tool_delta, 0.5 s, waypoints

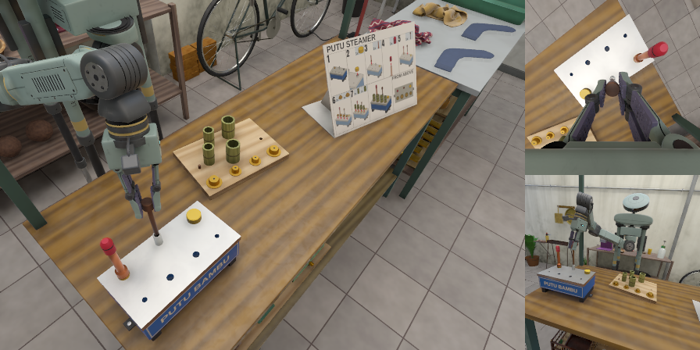R -182 519 378, 7 96 -26, -96 0 -26, 20. Base. Camera 781, 5 75 66, 100 -7 0

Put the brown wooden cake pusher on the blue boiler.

R492500530500500500494 B500500500
